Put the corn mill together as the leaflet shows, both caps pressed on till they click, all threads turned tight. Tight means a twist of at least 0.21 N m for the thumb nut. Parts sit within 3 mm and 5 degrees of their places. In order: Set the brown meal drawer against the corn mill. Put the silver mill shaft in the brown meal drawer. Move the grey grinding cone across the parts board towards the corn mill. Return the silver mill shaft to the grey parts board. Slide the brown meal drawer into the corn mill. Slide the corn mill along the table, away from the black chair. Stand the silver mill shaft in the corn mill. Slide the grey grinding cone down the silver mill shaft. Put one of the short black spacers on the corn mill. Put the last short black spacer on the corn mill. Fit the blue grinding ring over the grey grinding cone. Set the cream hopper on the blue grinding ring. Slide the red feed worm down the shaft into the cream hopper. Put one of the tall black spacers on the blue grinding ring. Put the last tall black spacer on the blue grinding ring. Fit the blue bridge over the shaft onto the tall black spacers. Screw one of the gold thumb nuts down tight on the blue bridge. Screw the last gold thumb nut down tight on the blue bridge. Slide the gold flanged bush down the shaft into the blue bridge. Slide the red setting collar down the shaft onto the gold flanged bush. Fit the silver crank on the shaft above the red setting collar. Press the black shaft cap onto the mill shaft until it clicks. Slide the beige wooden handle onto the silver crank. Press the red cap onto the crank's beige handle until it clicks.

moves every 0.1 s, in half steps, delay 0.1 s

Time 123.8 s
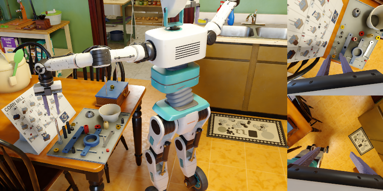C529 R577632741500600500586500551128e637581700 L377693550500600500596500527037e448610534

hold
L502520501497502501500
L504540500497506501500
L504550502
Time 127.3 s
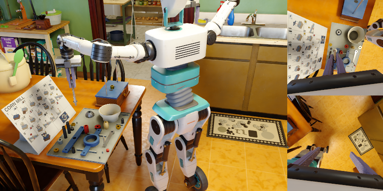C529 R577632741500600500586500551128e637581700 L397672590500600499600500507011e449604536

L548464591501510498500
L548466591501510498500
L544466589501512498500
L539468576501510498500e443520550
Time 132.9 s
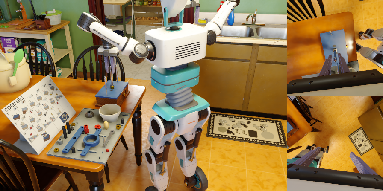C529 R577632741500600500586500551128e637581700 L438689671501600500595499470026e423588605

L491420485502500501540
L471450457505504498540
L451488426508508497540
L443516410511508496540
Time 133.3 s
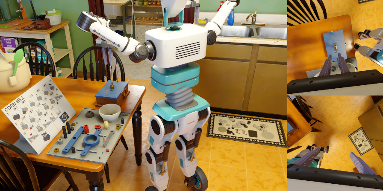C529 R577633741500600500586500551128e637581700 L435674667501600502595500469026e424587593

L446528413511508496529
L461532435506508496500
L472530453503506499500
L476528461502504501500
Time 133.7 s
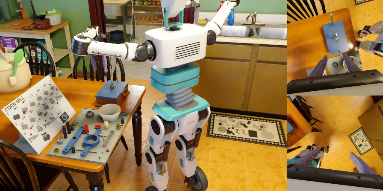C529 R577632741500600500586500551128e637581700 L425679649505599511593499463066e420610567

L478528464502504501500
L476546461503504499500e519670486
L471570452503504497500e542648475
L468588444503504497500e556594452
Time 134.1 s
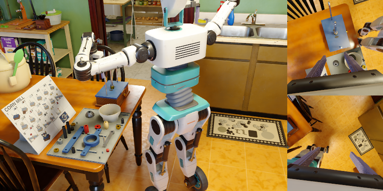C529 R577632741500600500586500551128e637581700 L420686642506599514591500460077e421642561

L466592444503504499500e557560449
L467594446502504501500e559554456
L468594449504504500500
L470592450504504500500
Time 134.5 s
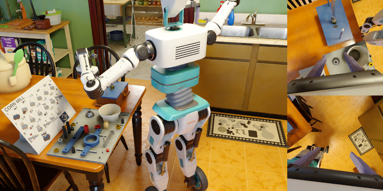C529 R577632741500600500586500551128e637581700 L413705630509598517590499456077e434660552

L471588450504504500500
L475572458
L482552470502502501500
L489530484
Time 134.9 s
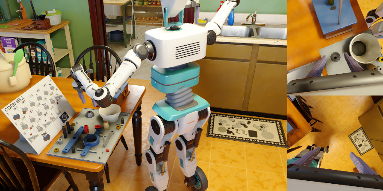C529 R577632741500600500586500551128e637581700 L407723620511597521589500454077e444668546

L496512494500500500500
hold
hold
L500502500
L500520500500502500500
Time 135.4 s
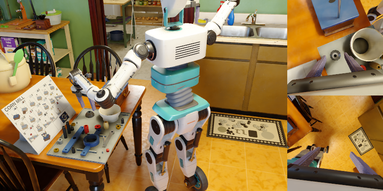C529 R577632741500600500586500551128e637581700 L406727618511597522588500453077e446669546

L502538501500506500500
L502548501
L500548500
L500538500
